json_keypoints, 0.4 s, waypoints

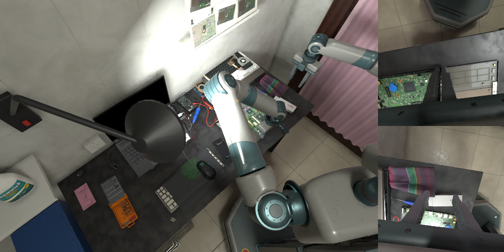R 699 -221 147, 0 1 -100, -87 -49 0, 56. L 470 18 24, 0 0 -100, -45 89 0, 4. Base. Camera 24 460 1131, 47 -4 -88, -19 -98 -5
{"right": {"points": [698.9, -221.5, 267.2, 732.2, -202.0, 147.3, 665.6, -239.3, 147.1]}, "left": {"points": [470.2, 17.5, 144.5, 464.9, 28.4, 24.5, 475.8, 7.1, 24.5]}, "base": [0.0, 0.0, 0.000]}

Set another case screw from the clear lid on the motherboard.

{"right": {"points": [699.1, -221.6, 267.1, 732.3, -202.1, 147.3, 665.7, -239.3, 147.0]}, "left": {"points": [470.3, 17.0, 141.8, 464.9, 28.1, 21.8, 475.9, 6.5, 21.8]}}
